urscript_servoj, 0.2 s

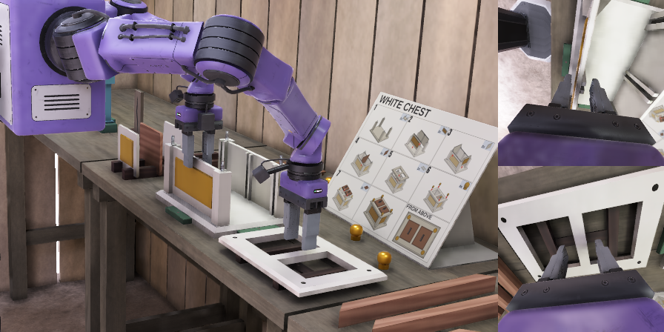R joints 109 65 42 106 -71 -69 55, 454 -348 881, 0 0 -100, -3 100 0, 52. L joints 91 24 76 109 -67 -92 25, 399 11 948, 0 -1 -100, 100 3 0, 36. Torso joints 822. Base. Camera -353 -1617 1417, 46 85 -26, 88 -47 5
servoj([1.9098, 1.1375, 0.7346, 1.8571, -1.2473, -1.2028, 0.9602]) # right
rq_move(113) # right
servoj([1.5801, 0.4104, 1.3340, 1.9037, -1.1608, -1.6027, 0.4347]) # left
rq_move(158) # left
set_torso([0.822])
set_base([0.000, 0.000, 0.0000])

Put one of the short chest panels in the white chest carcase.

servoj([1.6080, 0.4135, 1.3440, 1.9124, -1.1244, -1.6186, 0.4405]) # left
